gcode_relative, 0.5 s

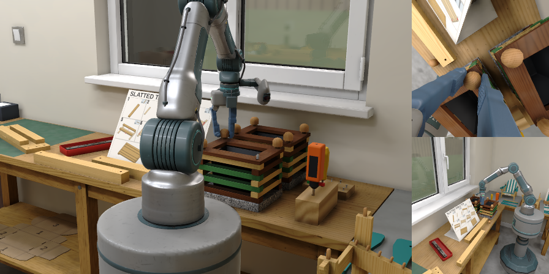R 588 -29 184, -1 0 -100, 37 -93 0, 29. Base. Camera -1107 -351 647, 94 22 -27, 23 -97 0

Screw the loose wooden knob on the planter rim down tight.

G91 G1 X0.6 Y-0.3 Z-0.2 A-0.1 B0.1 C0.9 S43.4
